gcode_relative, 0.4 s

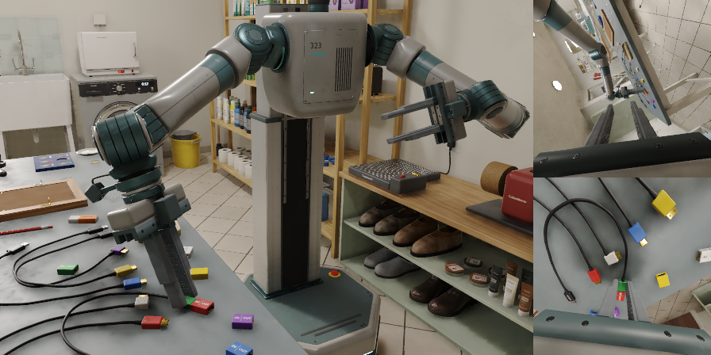R 643 -633 18, 27 21 -94, -60 80 0, 19. L 556 -147 220, -6 -99 -15, 31 13 -94, 39. Camera 1269 -809 418, -84 44 -31, 46 89 -1

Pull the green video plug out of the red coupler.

T1 G91 G1 X-0.2 Y-0.2 Z4.4 A0.0 B0.0 C0.0 S0.2
T2 G91 G1 X0.1 Y-6.4 Z-2.2 A0.1 B2.0 C0.0 S39.5
